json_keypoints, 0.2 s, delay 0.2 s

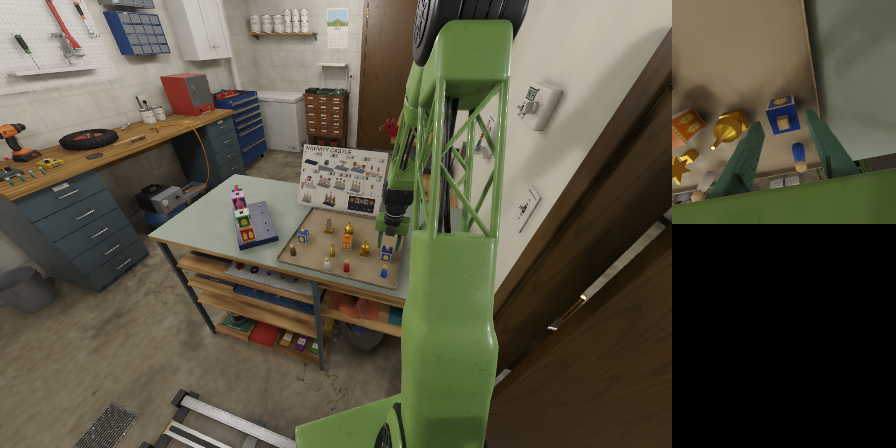R 620 -182 62, 0 0 -100, -53 -85 0, 54. Base. Head -14 38. Camera 24 173 691, 77 -20 -61, -25 -97 0
{"arm": {"points": [620.1, -182.4, 181.8, 639.8, -150.8, 61.8, 600.3, -213.6, 61.8]}, "base": [0.0, 0.0, 0.000], "head": [-0.250, 0.660]}

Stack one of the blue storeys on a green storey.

{"arm": {"points": [619.3, -181.6, 146.1, 639.0, -150.0, 26.1, 599.6, -212.8, 26.0]}, "base": [0.0, 0.1, 0.000], "head": [-0.252, 0.660]}
